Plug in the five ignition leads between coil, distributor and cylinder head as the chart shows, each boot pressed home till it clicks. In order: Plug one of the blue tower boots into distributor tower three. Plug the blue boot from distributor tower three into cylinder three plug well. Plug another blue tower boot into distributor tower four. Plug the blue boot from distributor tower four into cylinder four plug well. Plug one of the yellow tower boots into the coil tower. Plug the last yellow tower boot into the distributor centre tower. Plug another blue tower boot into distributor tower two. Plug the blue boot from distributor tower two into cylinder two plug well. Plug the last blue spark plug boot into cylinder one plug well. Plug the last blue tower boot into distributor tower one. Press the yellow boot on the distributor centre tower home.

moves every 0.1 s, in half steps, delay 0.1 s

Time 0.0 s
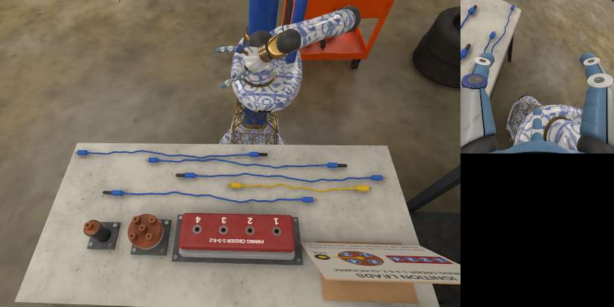C558 R495676452419557512519507598142t500418647i571541647m429541647e608656495

hold
R500494500
R500480500e500482500
R500466500e500466500
R500462500e500458500
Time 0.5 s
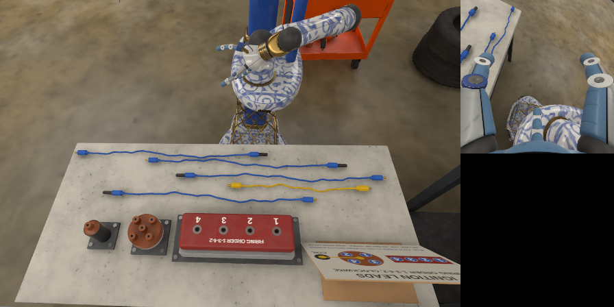C558 R495672452419557512519507598142t500418647i571541647m429541647e608652495

R500470500e500466500
R500484500e500480500
Re500494500
hold
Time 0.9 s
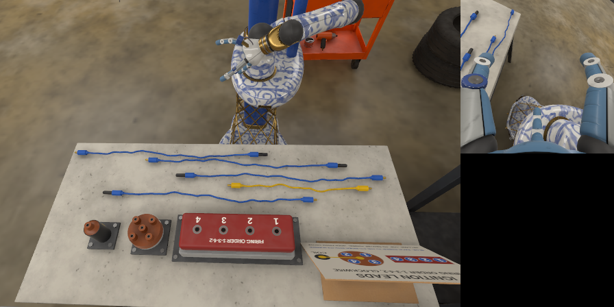C558 R495668452419557512519507598142t500418647i571541647m429541647e608647495

hold
hold
B501498501
B507490503
B515478506
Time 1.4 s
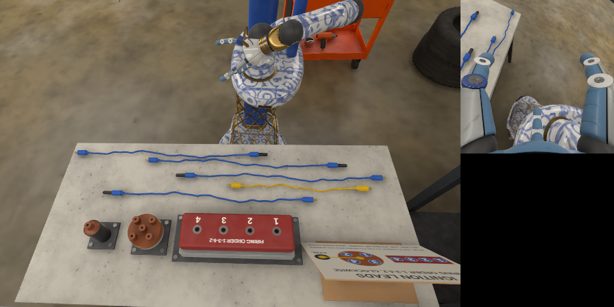C558 R494668451419557512519507598142t500418647i571541647m429541647e608647495

B523467509
B529459511
B533454513
B533453513
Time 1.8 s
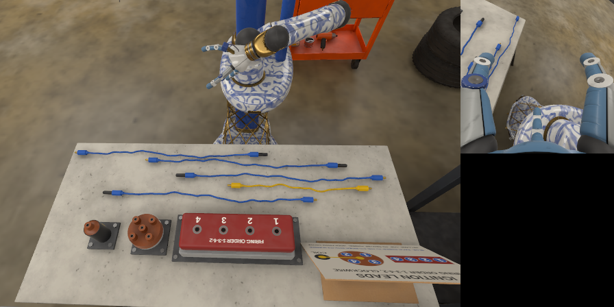C558 R478668440418557509516507598142t500418647i571541647m429541647e589647487

B531456512
B526463510
R502498501 B519473508
B510486504
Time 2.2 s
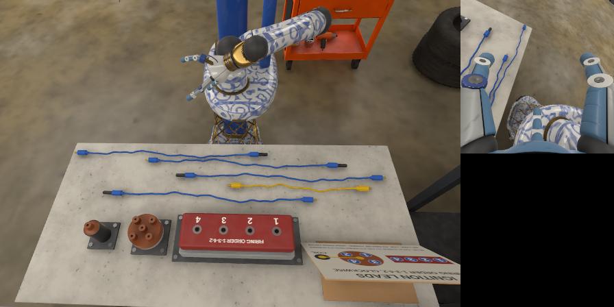C558 R464668429418557507513507599142t500418647i571541647m429541647e576647480

hold
hold
hold
hold
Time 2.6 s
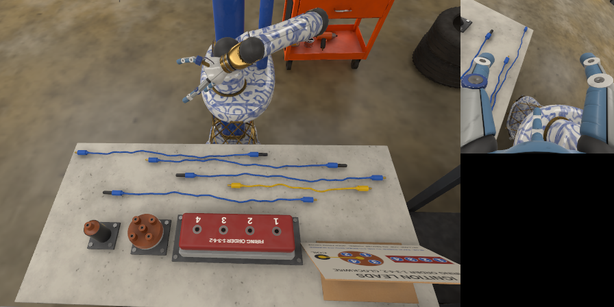C558 R462668428418557507513507599142t500418647i571541647m429541647e572647478

hold
Rt500501500i499500500m501500500
Rt500507500i494497500m506497500
Rt500512500i490494500m510494500
Rt500511500i491494500m509494500
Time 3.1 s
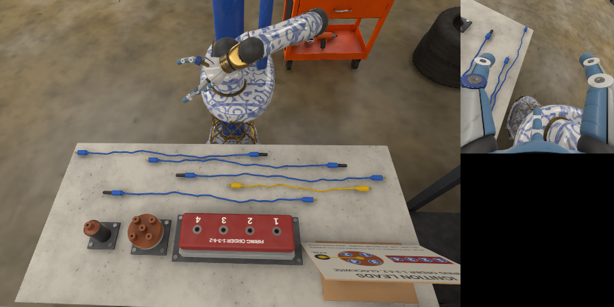C558 R462668428418557507513507599142t500421647i568540647m432540647e572647478

Rt500508499i491495499m509495499
Rt500506500i491495500m509495500
Rt500505500i490495500m510495500
Rt500506500i490494500m510494500
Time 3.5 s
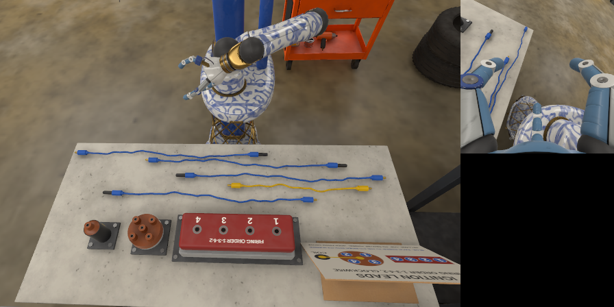C558 R462668428418557507513507599111t500435647i554531647m446531647e572647478

Rt500507500i490494500m510494500
Rt500508500i490494500m510494500
Rt500508500i490494500m510494500
Rt500508500i490494500m510494500
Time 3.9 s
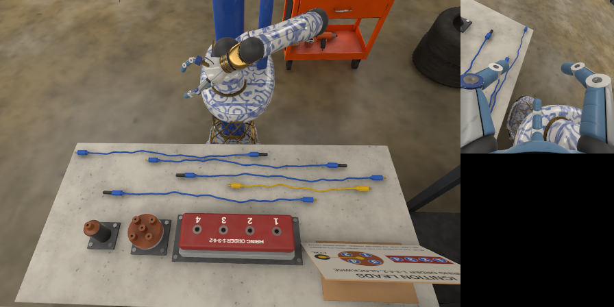C558 R462668428418557507513507599086t500444647i542524647m458524647e572647478

Rt500508500i496497500m504497500
Rt500509500i496498500m504498500
Rt500511500
Rt500505499i491495498m509495498
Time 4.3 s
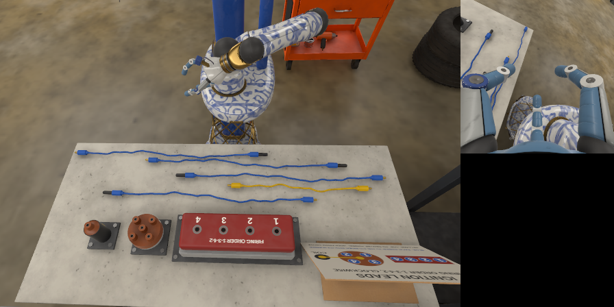C558 R462668428418557507513507599070t500453647i536520647m464520647e572647478

Rt500501500i499499500m501499500
Rt500502500
hold
Ri502501500m498501500
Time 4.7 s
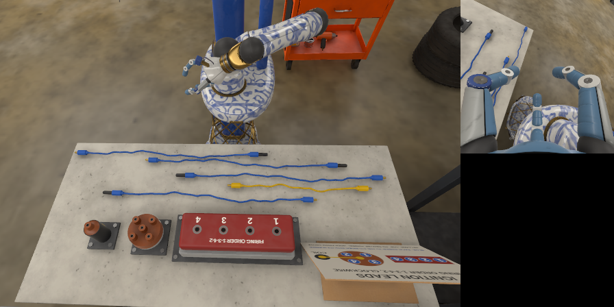C558 R462668428418557507513507599061t500460647i533519647m467519647e572647478

hold
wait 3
R500498500502498497500
R503496500506496492500
R503494500508494489500
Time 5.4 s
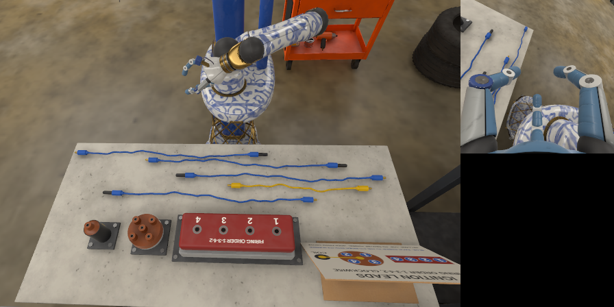C558 R463668428419558506512505599062t500461647i534519647m466519647e572645479

R502492501512490484500
R502488504516486479500
R501486506518484476500
R497484508520482473500
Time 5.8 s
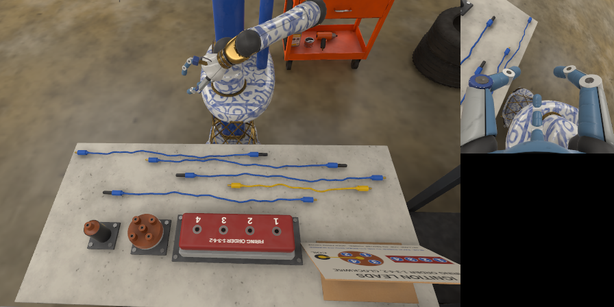C558 R463666428425566506505497600062t500461647i534519647m466519647e568637481

R491482508524480468500e446422505
R486482512527476465500e436418505
R480484517527472460500e424414505
R473486522527470458500e409412504
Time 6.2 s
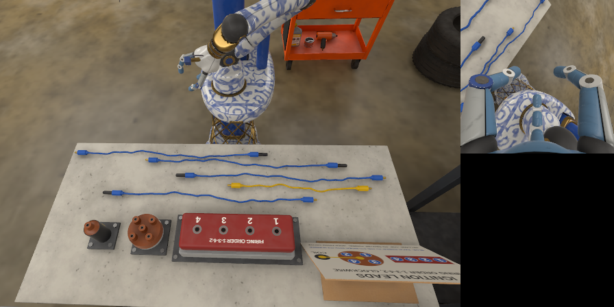C558 R462663431443582509484479596062t500461647i534519647m466519647e552616483

R464488525528468456500
R462496517525464454500
R480510467509452449500e370430502
R514526398484442445500e357440507
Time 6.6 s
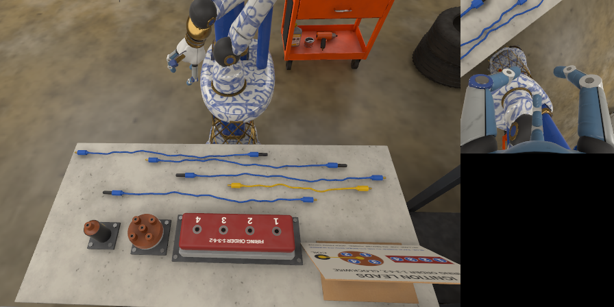C558 R455662435471595513452473583062t500461647i534519647m466519647e528599483

R550534350468440443500e355452496
R578534333462442441500e359466471
R595536331463446442500e368480446
R608540341467454445500
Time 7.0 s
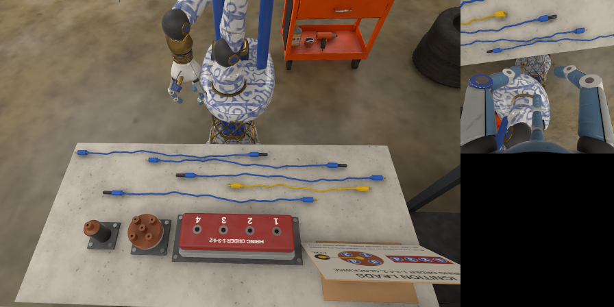C558 R468669403512599489418516555062t500461647i534519647m466519647e497592477

R620548350473460447500
R627556365476466452500e428524386
R632566379481472456500e458536376
R638578394486478462500e484546372
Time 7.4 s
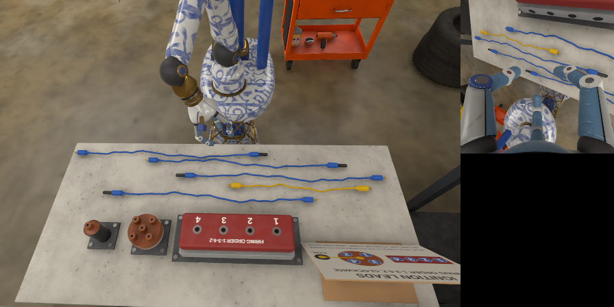C558 R494680373550585484419552525062t500461647i534519647m466519647e481597452

R635590411490484470500e502554378
R633598430492486477500e520560387
R630602448495488484500e536562399
R622604464497492488500e547564411
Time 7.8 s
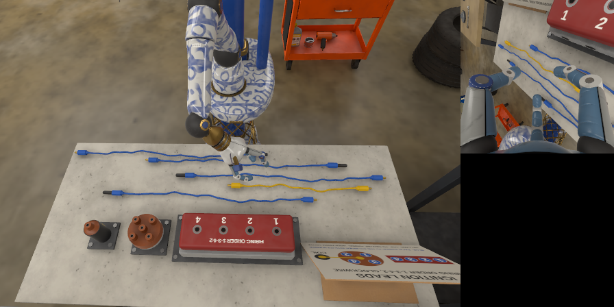C558 R523700355568573489428569511062t500461647i534519647m466519647e484610427

R611604479498494493500e554562425
R598598489498494496500e556558439
R585588497498494499500e556554452
R569578505499496502500e551546466
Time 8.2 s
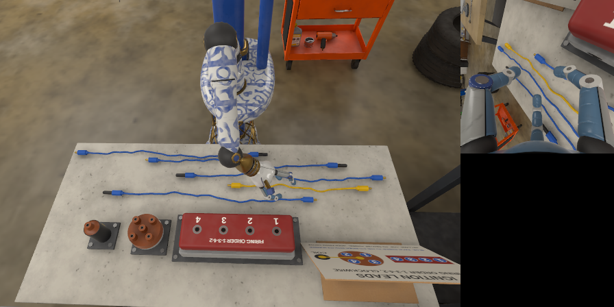C558 R545722351572570494431572506062t500461647i534519647m466519647e496623413

R555564507499498502500e542536477
R542546507499498502500e532528484
R528532506e522518491
R514516505
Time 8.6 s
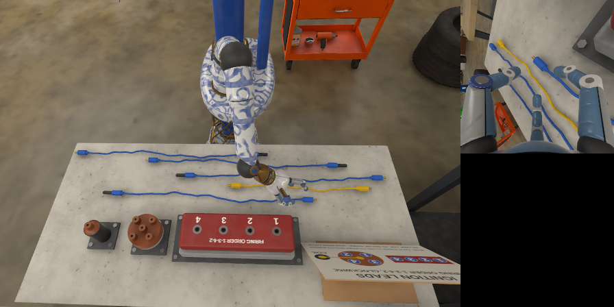C558 R555734352571570496430571504062t500461647i534519647m466519647e502629409

R504504501500500500500
hold
R500498500
hold
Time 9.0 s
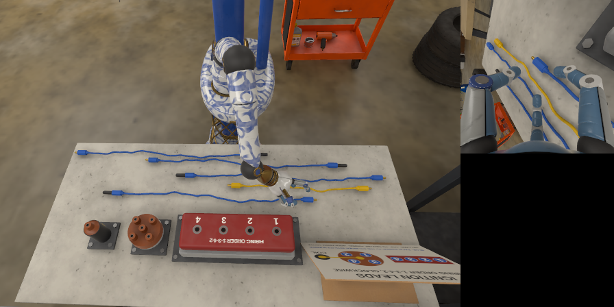C558 R557736353571571496430571504062t500461647i534519647m466519647e503630408

R503504500t500504500i496498500m504498500
R514516495t500505500
R525528494t500505500i496498500m504498500
R530534493499500502500t500505500i496498500m504498500
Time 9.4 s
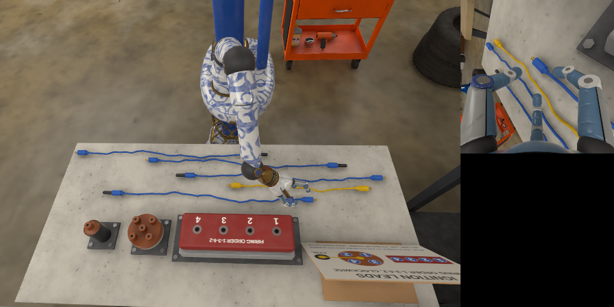C558 R559738352571571496430571504055t500465647i531518647m469518647e505633407

R532534494t500505500i496498500m504498500
R531532496t500505500i496497500m504497500
R527526498t500505500i496497500m504497500
R520520500t500505500i496498500m504498500
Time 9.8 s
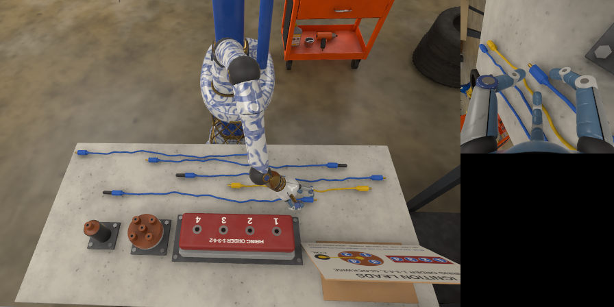C558 R566746351570571496429570504044t500471647i526515647m474515647e508639404

R511512498t500505500i496498500m504498500
R504508501t500505500i496498500m504498500
R502508501t500505500i496498500m504498500
R500508500t500505500i496498500m504498500
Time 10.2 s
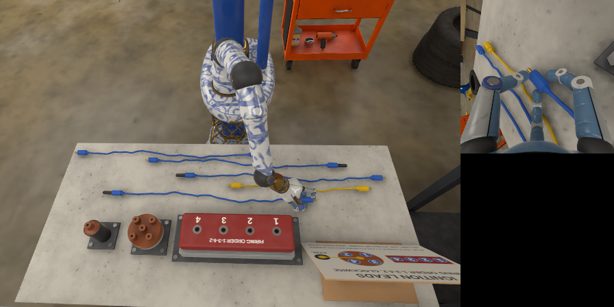C558 R568748351570571496429570504032t500477646i522511646m479512646e509641404

R500508500t500505500i496499500m504499500
Rt500499500i496500501m504500501
Ri501502501m504500501
Rt500500499m504499500
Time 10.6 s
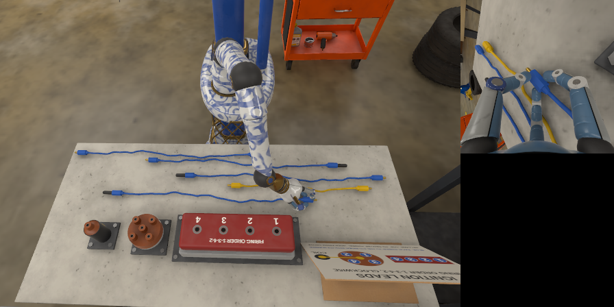C558 R568749351571571496429571503025t500478647i518508646m483508646e508641403

Rt500506499i496500499m503500499
Rt500509497i491498497m506499497
R500500500t500510497i489497496m508497496
R500492500t500509496
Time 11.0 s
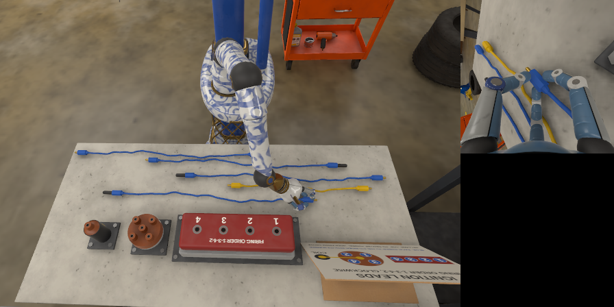C558 R568749351571571496429571503023t500480647i518508646m484508646e509641403

R500480500i490496496
R500468500t500506498i490494496m509497496
R500462500t500503499i490494495m510497495
R500460500
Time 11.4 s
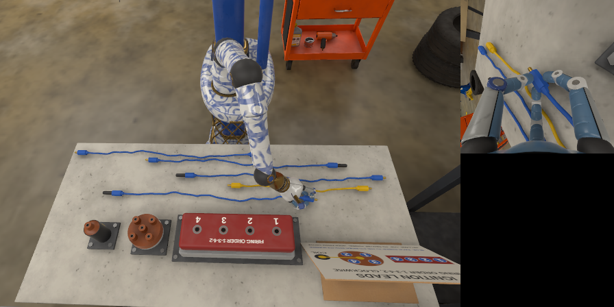C558 R568744351570571496429571504020t500484645i517509646m484507646e509637405

R500468500m510498496
R500484500
Ri490495496
hold
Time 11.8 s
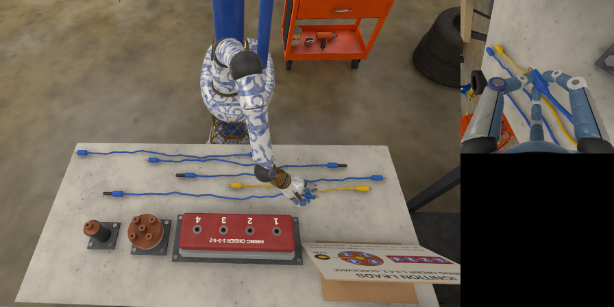C558 R568739351570571496429570504019t500484645i518509646m484507646e509634407

hold
Rt500503499i489495495m510499496
Ri488495494
hold
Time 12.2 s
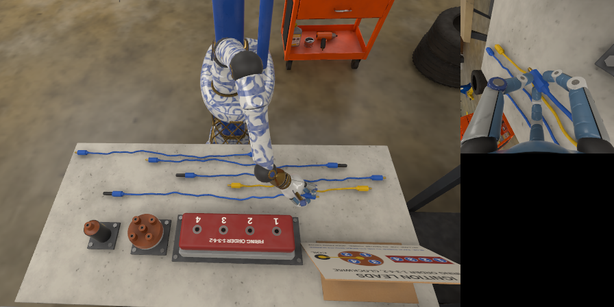C558 R568739351570571496429570504020t500484645i518509647m485508646e509634407

Rt500502499i489495495
hold
hold
Rm510499496
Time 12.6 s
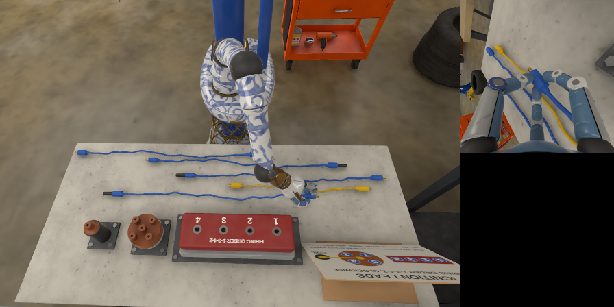C558 R568739351570571496429570504020t500484645i518509646m485508646e509634407

Ri489496495
hold
hold
R484486515500496510500t500504499i485494493m512498495
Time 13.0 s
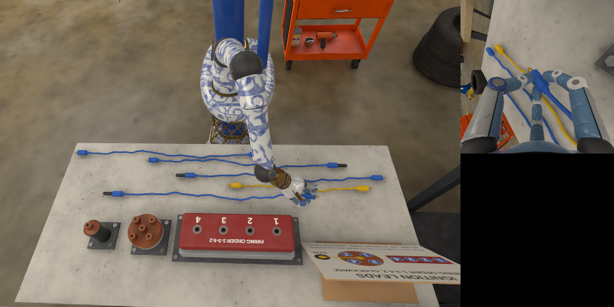C558 R568739351570571496429570504020t500484645i518509646m485508646e509634407

R465472533500490520500t500508496i479490488m518495490
R449460551503484530500t500509496i478490487m519494489
R437452560505478536500
R433446565505476539500i479491488
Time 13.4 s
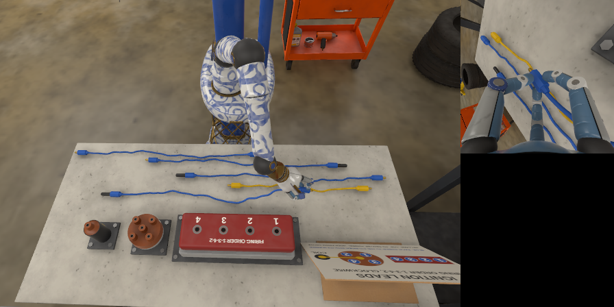C558 R560733359559581502419559498018t500485645i518508646m486508645e512622416

R434442568504474541500
R435436569507472540500
R437430567507472540500
R439420567510472540500
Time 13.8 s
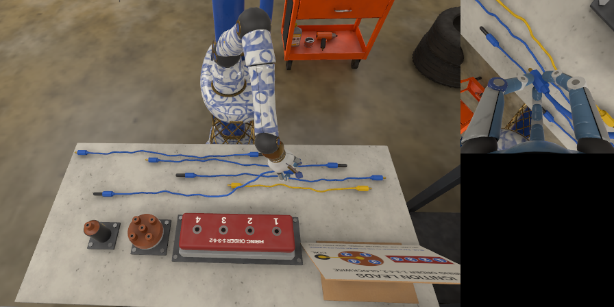C558 R545721374533594513408535483018t500485645i518508646m486508645e515610431

R443410569512470537500
R448402566513468535500
R453396562516468535500t501507497i478492488m519495490
R459392557517468533500
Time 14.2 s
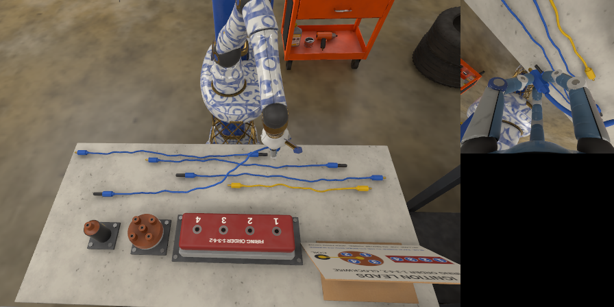C558 R533702388505597523408513464018t500485645i518508646m486508645e513601445

R463388552520468533500
R463388545521468531500
R464392538521468531500
R463402529520468533500
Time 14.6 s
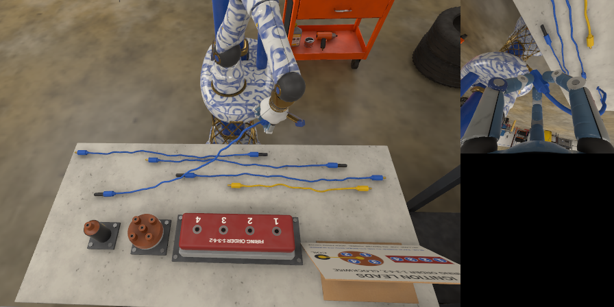C558 R524678399478592533417500445018t500485645i517508646m486508645e511598452

R460414520520468533500
R454432508517468533500
R448450496515468534500
R444468485512466534500
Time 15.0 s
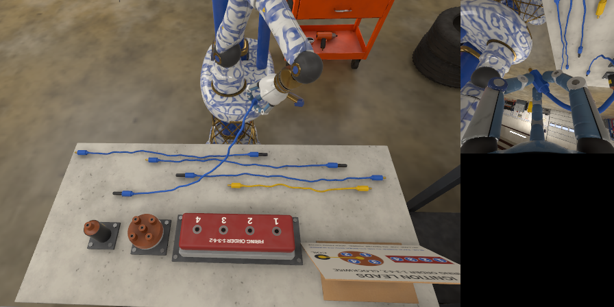C558 R514661402451579535433490427018t500485645i518508646m486508645e512598454

R440484473510464533500t501506497i477492487m519496490
R433500462507464533500
R428514456505464534500t501506498e514504495
R421528445501464531500t501506498
